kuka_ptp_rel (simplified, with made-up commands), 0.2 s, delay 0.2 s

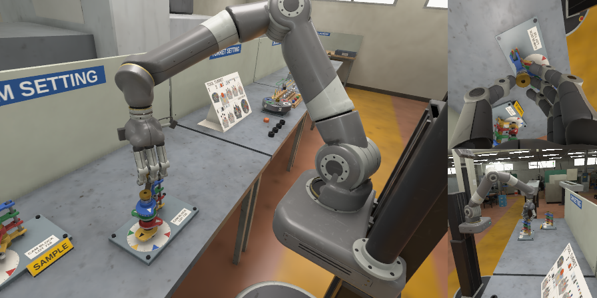R joints 15 36 54 100 -49 73 -134, 534 233 1041, -7 3 -100, -94 33 8, 27, tips 0 -25 175, 30 22 177, 0 26 178, -30 20 177. Torso joints 796. Base. Camera 37 608 1482, 47 -73 -50, -81 -58 9

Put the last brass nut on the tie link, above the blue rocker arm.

PTP_REL {A1 -1.21, A2 -2.97, A3 -3.46, A4 2.10, A5 5.13, A6 -4.56, A7 20.68}
GRIP(12.3)
